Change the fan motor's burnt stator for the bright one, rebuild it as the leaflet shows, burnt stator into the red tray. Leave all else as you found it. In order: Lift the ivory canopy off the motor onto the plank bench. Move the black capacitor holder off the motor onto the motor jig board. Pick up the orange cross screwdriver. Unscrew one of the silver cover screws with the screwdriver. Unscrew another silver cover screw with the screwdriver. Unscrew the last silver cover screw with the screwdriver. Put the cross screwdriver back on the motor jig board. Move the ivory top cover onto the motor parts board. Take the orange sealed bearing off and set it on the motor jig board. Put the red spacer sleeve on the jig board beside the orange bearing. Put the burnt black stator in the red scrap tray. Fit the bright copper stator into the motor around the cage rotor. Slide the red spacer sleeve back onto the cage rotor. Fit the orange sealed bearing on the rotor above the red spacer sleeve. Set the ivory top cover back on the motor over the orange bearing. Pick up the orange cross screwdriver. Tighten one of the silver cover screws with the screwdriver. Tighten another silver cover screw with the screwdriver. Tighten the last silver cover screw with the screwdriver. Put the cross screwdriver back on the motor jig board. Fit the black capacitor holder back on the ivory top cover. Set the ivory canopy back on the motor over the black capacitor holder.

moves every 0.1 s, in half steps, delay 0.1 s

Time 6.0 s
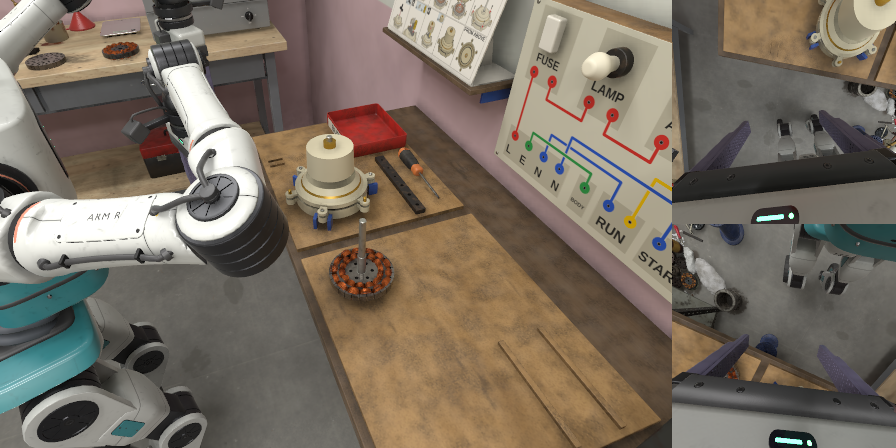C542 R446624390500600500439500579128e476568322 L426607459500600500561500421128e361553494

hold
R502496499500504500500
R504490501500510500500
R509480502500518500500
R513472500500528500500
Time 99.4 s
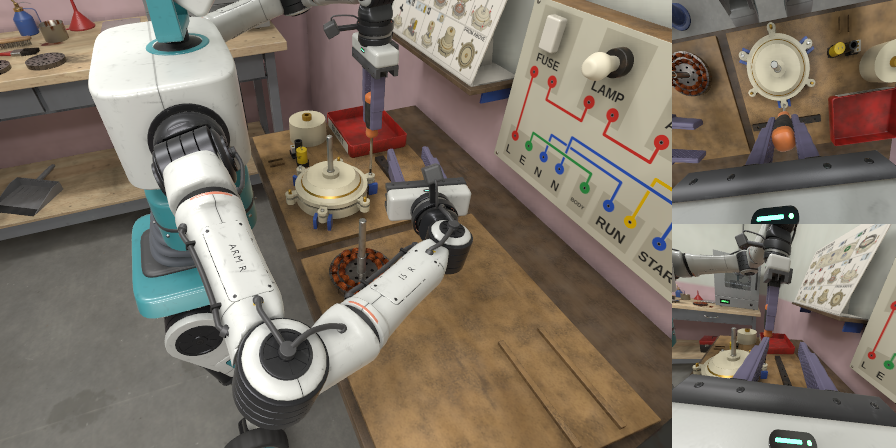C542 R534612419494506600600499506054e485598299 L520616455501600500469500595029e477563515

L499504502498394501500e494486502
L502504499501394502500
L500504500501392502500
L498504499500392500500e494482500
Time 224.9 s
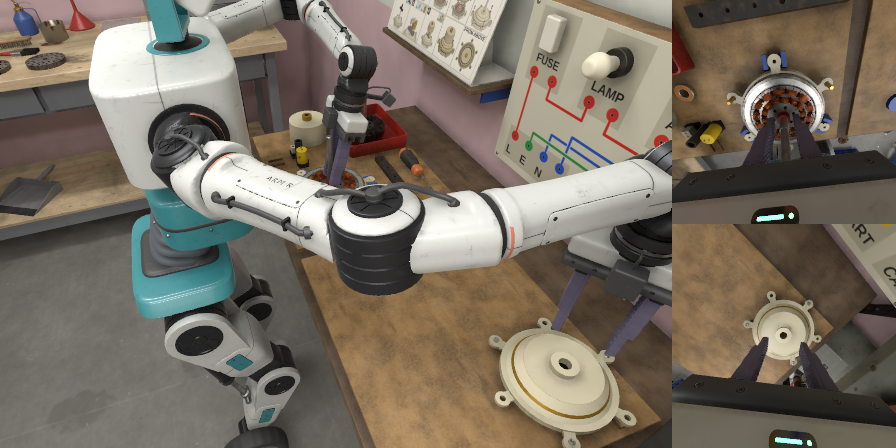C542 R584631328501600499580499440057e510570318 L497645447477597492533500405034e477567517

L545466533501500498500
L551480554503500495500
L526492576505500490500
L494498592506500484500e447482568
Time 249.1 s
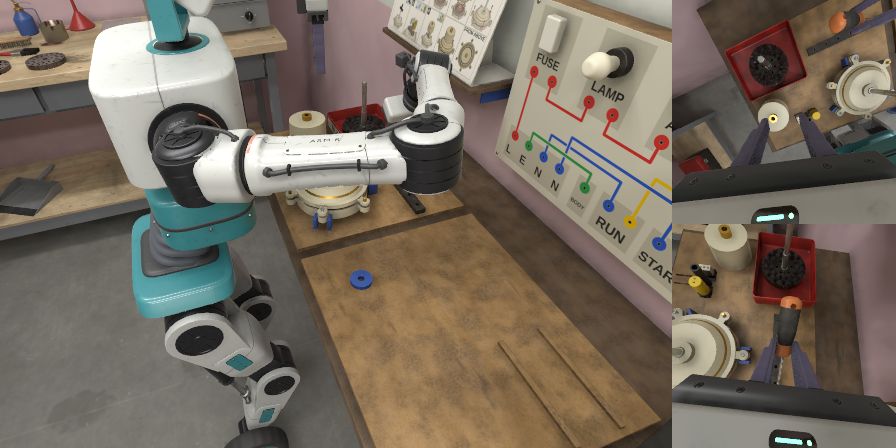C542 R538637466492586551597496523026e529575358 L490606510500600500507500400056e429554551

R491474497536504508500 L542472446
R491474497534504509500 L552466435
R490474495534504509500 L558462429
R492472494536504508500 L559460424e567462438
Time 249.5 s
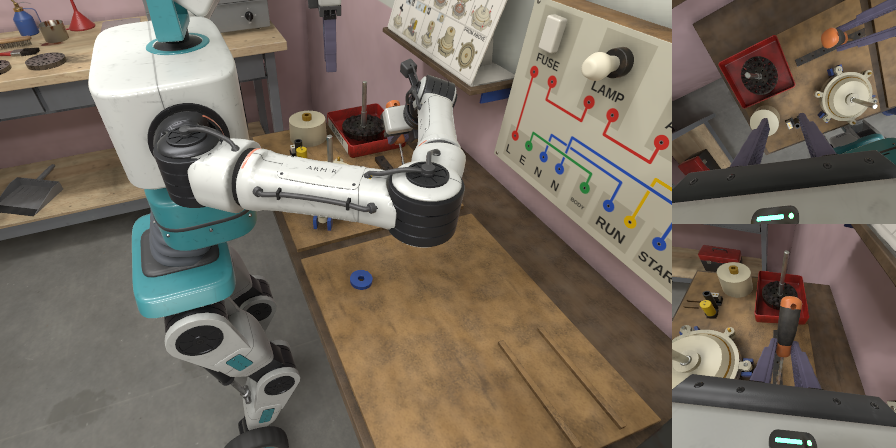C542 R536631465490569572598496518026e526583343 L499600499500600500507500400056e441548544

R492470494536504508500 L559460424e563464431
R492470494535504506500 L561464424e562472428
R490472495535504506500 L563470425e561478426
R492472494536504508500 L565480424e560486422
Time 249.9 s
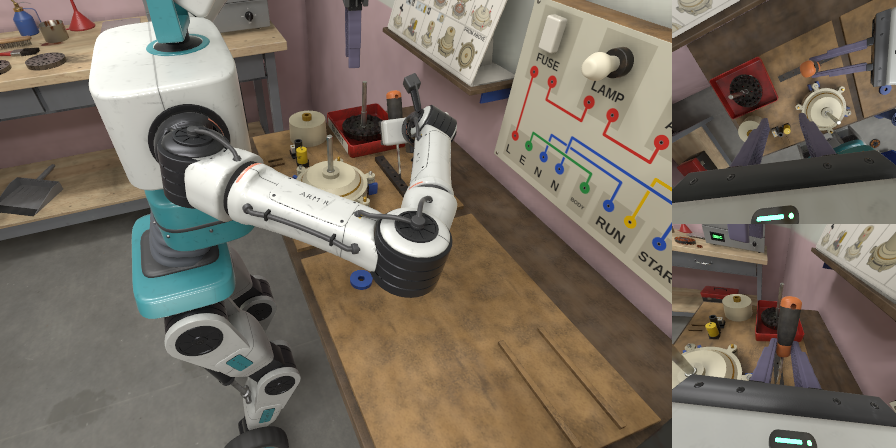C542 R534625464489549586599496514026e520592332 L510593484500600500507500400056e455541529

R491470492536504508500 L565488424e557494417
R493472492536504508500 L563496429e551502418
R493472492533504507500 L555502440e543506427
R494478493526504505500 L539504457
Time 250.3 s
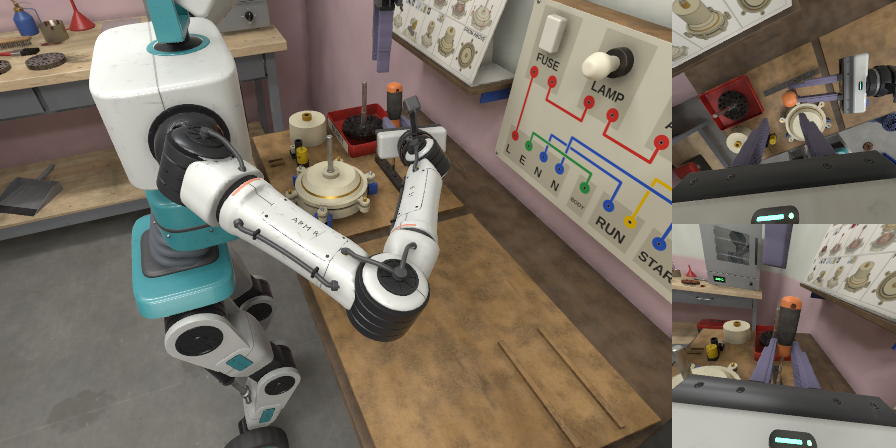C542 R532618462491521597600499510026e513605326 L526589466499600500507500400056e468539510

R497486497518502503500 L524502476
R498492499509500502500 L512500490
hold
hold
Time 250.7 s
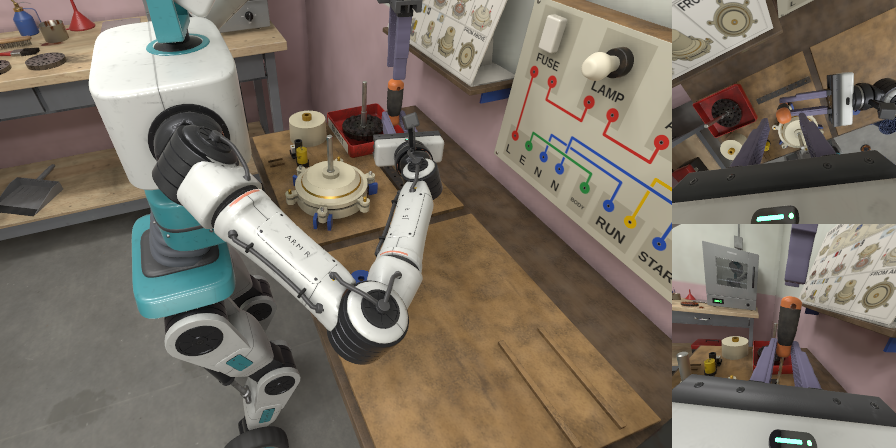C542 R532615461493506600600500507026e508613324 L531589459500600500507500400056e472541501

hold
hold
hold
hold
L500512500
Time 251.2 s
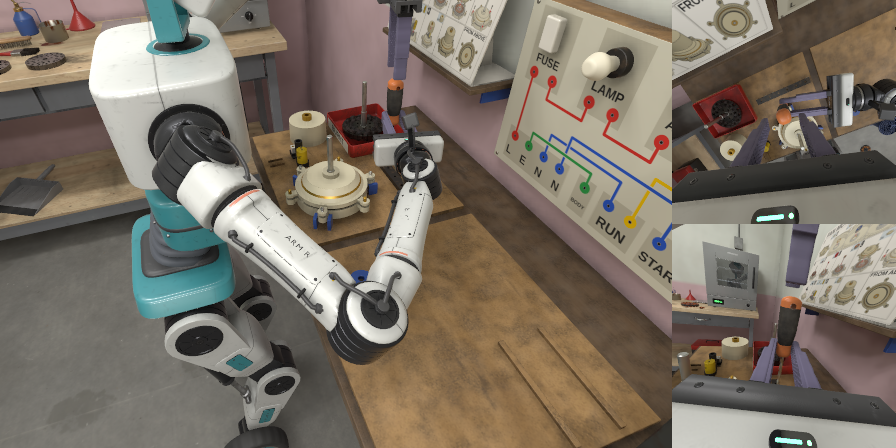C542 R531615461492506600600500508026e508613324 L532589459500600500507500400056e472541501

L502526499
L502550499
L500568500
L501572502e505522524
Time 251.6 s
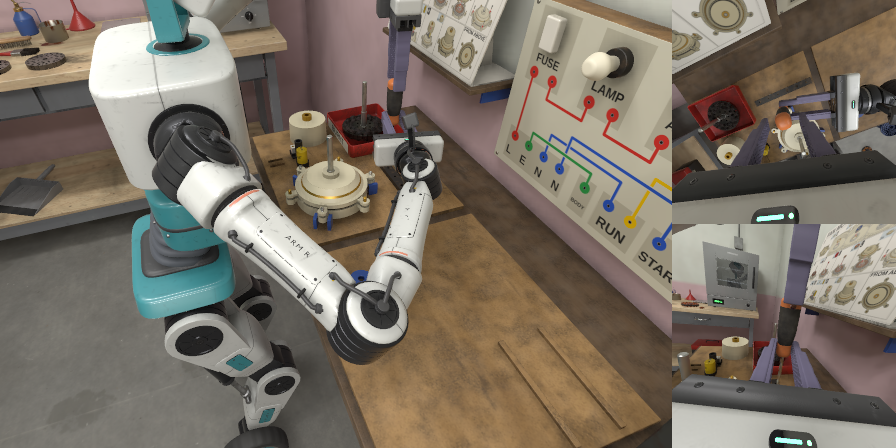C542 R531615461492506600600500508026e508613324 L532597459500600500507500400056e473543503

L500568500e505520517
R500500500 L500550500
L500530500
L500514500
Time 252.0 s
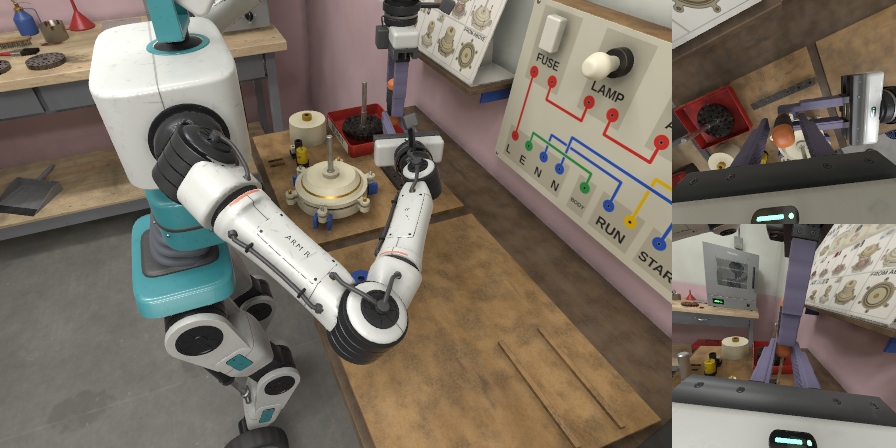C542 R532615461492506600600500508026e508613324 L532610459500600500507500400056e474548507

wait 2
L500498500500500500460
L500498500500500500460
L500500500500500500460
L500500500500500500460
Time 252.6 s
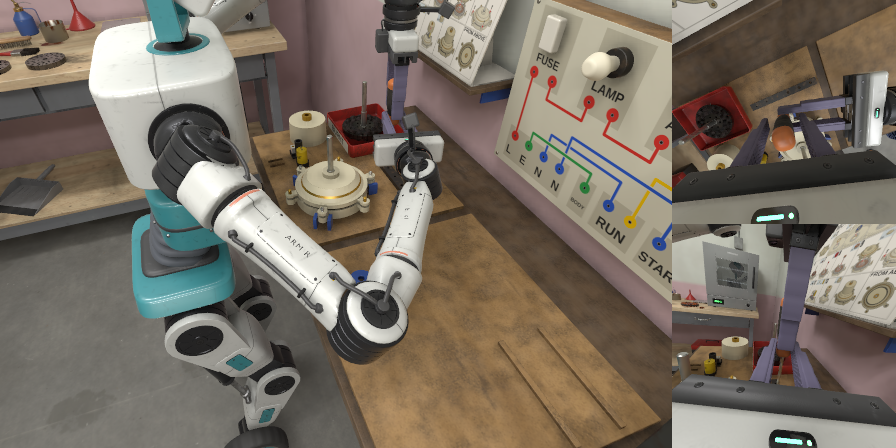C542 R532615461492506600600500508026e508613324 L532611459500600500507500400050e475549508

L499500498500500500471
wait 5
R500500500500500500529
hold
L500500500
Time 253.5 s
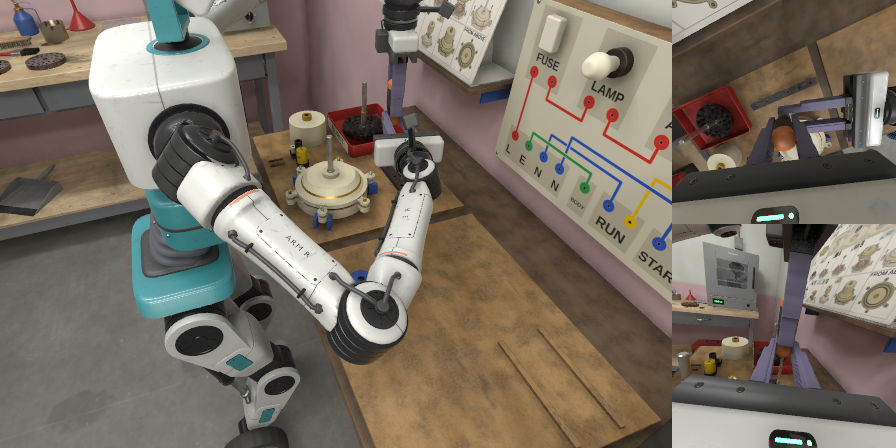C542 R532615461492506600600500508026e508613324 L532611459500600500507500400029e475549508

hold
hold
hold
R501500496 L496496501500498500500
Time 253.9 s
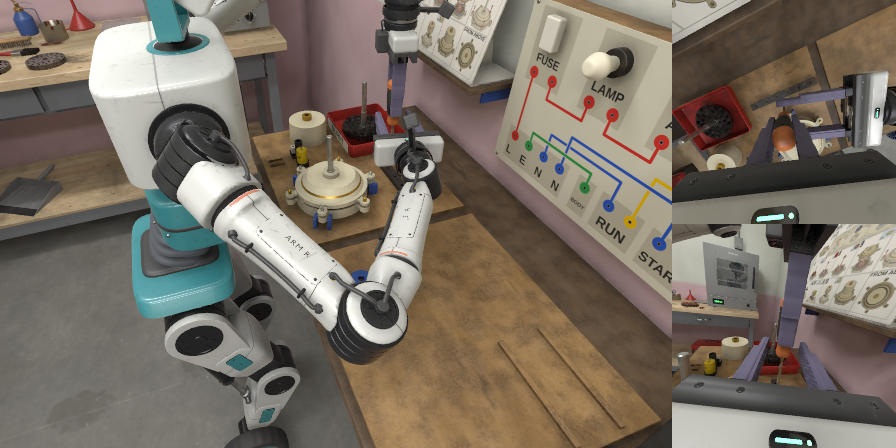C542 R532615461492506600600500508055e508613324 L532611459500600500507500400029e475549508

R500500485 L486492502500494500500
R502498466 L469484501500486500500
R505496444 L451478502500476500500
R504496428 L435480505500470500500e462470534
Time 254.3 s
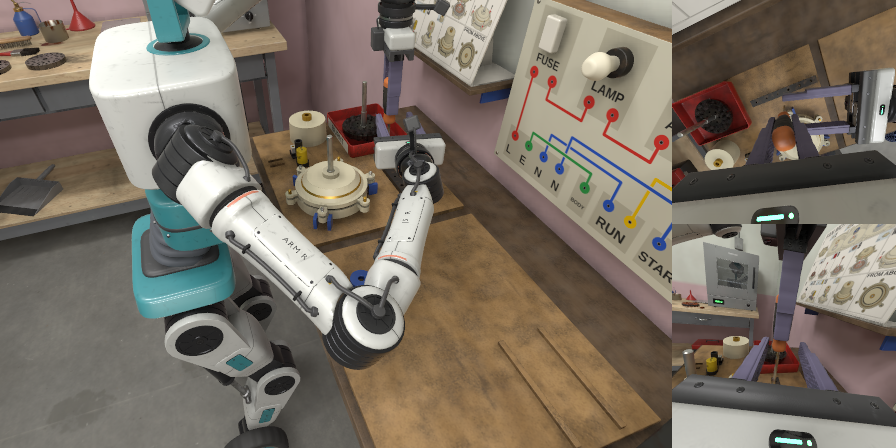C542 R532615457493506600600500507055e506613322 L529609459500600500513500401029e473547510

R506496415 L424486506498468501500e457470538
R508496406 L418492505499466502500e457474538
R507494404 L418498503501466502500e456476534
R507494410502500499500 L416500504501466502500e455478532
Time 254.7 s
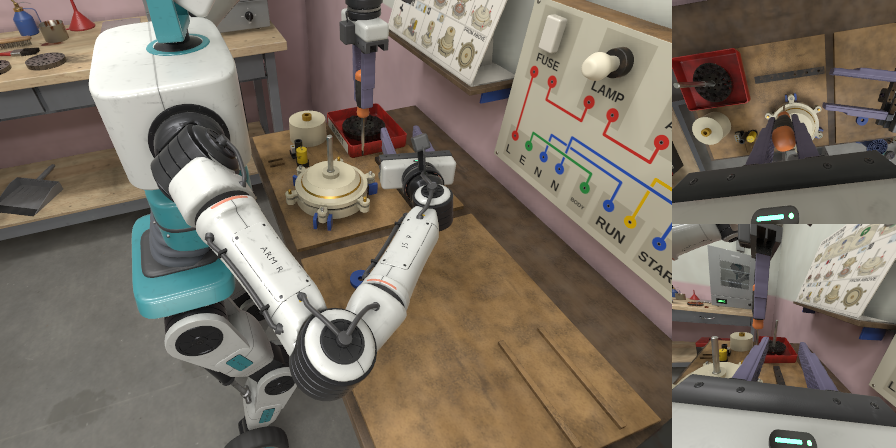C542 R533614439493506600600500507055e496608309 L513606460501600500536499407029e464541518

R506494421 L416500506499466502500e455480530
R505496440 L418502505499466502500
R505500459500500500500 L420510505501466502500
R504500478 L426518503501466502500
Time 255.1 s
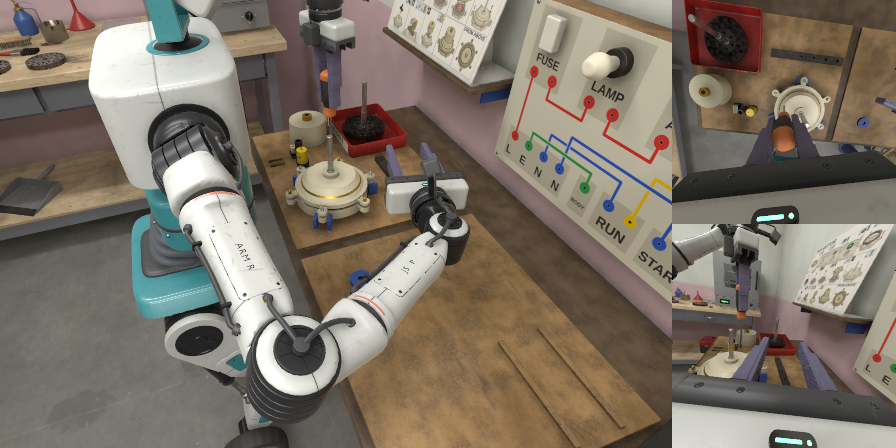C542 R534613422493506600600499507055e488598301 L494607462501600500559499419029e454536525

L432526503500468500500
R500500500 L447526503498474501500
L466520504499482502500
L482512501501468502500e484486496
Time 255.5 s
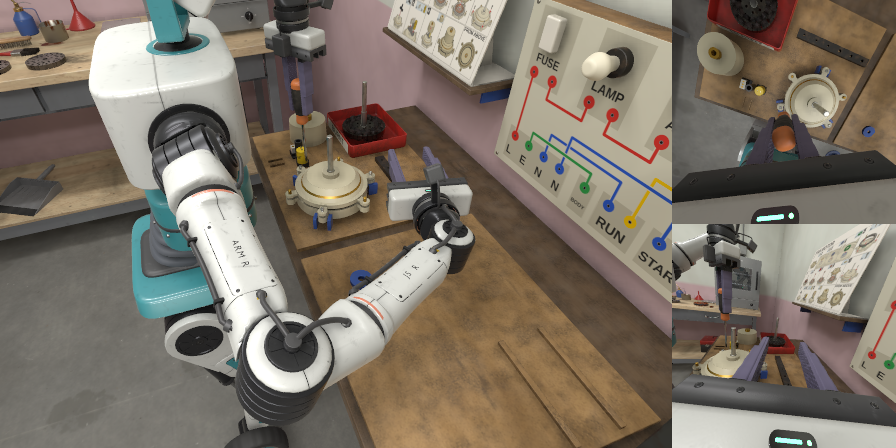C542 R534613419493506600600499507055e486595300 L481611463501600500575499433029e446534530

L494506500500432500500e481472485
L498502499500406500500
L500500500500398500500
L500500500500420500500e477472480
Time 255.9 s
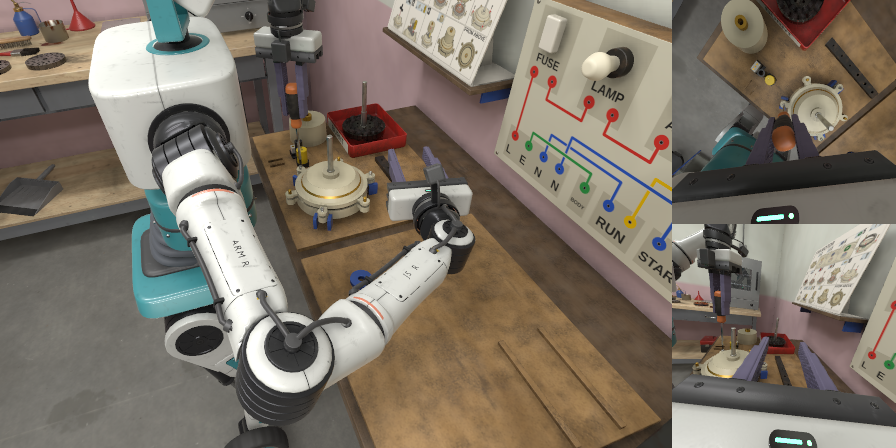C542 R534613419493506600600499507055e487595300 L477613463500600500597500476029e443530528

L502498499498462501500
hold
L501500502500500500500
hold
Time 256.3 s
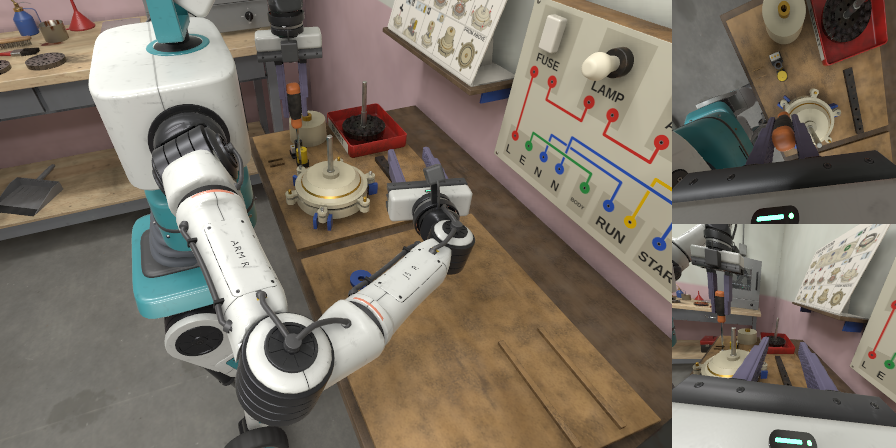C542 R534613419493506600600500507055e486595300 L477613463500600500599500512029e440526525

L500504500
L500512500
L499514498502522499500
L499508498502564499500
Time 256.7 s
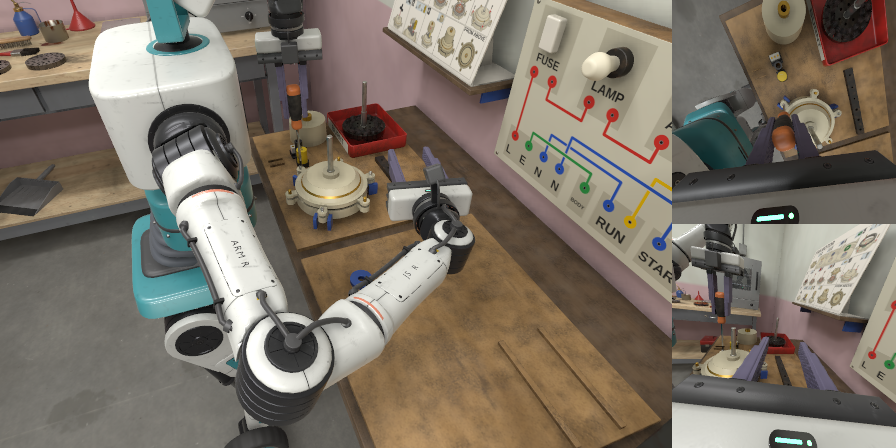C542 R534613419493506600600500507055e486595300 L477615463500600500599500512029e440526525

L502504499500594500500e521532523
L501504504498604501500
R500500500 L501504502498606501500
L500504500500606500500e522534519
